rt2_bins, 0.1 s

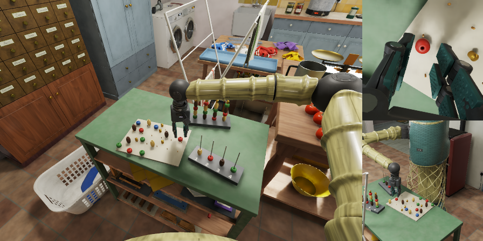R 713 5 75, 0 0 -100, -9 100 0, 33. Base. Head 0 43. Camera 134 0 680, 74 0 -68, 0 -100 0

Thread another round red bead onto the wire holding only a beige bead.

0 128 128 119 128 128 130 180 128 128 128 128 128
